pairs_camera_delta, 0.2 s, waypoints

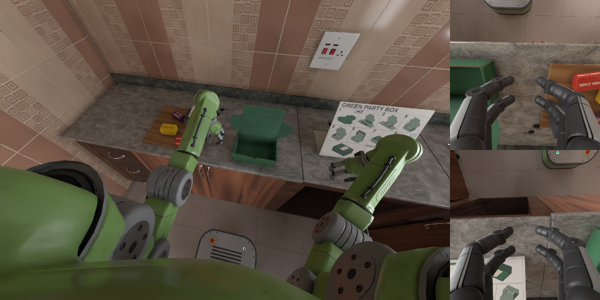R 501 109 653, 3 44 90, -98 -17 12, 35, tips 18 -26 147, 18 25 147, -18 26 146, -18 -25 146. L -60 -54 761, 3 47 88, -98 -17 12, 35, tips 19 26 147, 18 -25 147, -18 -25 146, -18 25 147. Base. Head 12 56. Camera 1628, 0 -56 -83

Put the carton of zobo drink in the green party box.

R: position x=-1 y=-3 z=+4 rotation rx=-0.3 ry=+0.1 rz=-0.1 grip=+1 thumb thumb_x=+0 thumb_y=+0 thumb_z=+0 index index_x=+0 index_y=+1 index_z=+0 middle middle_x=+0 middle_y=+0 middle_z=+0 ring ring_x=+0 ring_y=+0 ring_z=+0 | L: position x=-1 y=-2 z=+5 rotation rx=-0.2 ry=+0.1 rz=+0.0 grip=-1 thumb thumb_x=+0 thumb_y=+0 thumb_z=+0 index index_x=+0 index_y=+0 index_z=+0 middle middle_x=+0 middle_y=+1 middle_z=+0 ring ring_x=+0 ring_y=+0 ring_z=+0 | base forward=+42 left=+34 turn_left=+0.0 | head pan=-0.2 tilt=+0.0
